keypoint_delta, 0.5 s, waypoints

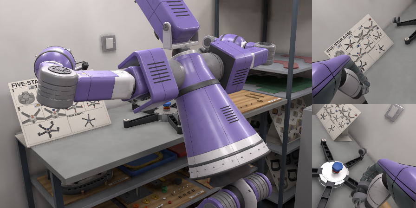R 164 402 1736, -1 100 -4, -92 0 39, 43, tips 14 17 124, 24 75 125, 6 76 126, -10 43 56. L -355 360 1216, 0 100 0, 41 0 -91, 0, tips 14 -41 123, 22 -50 125, 4 -50 125, -13 -51 122. Base. Camera 582, -1 29 96, 100 4 0

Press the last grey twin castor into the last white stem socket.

R409501441462499488529499522t504540486i498478495m499479493r500499501 L500500500t501498499i500503499m500501499r500500500 B500500500
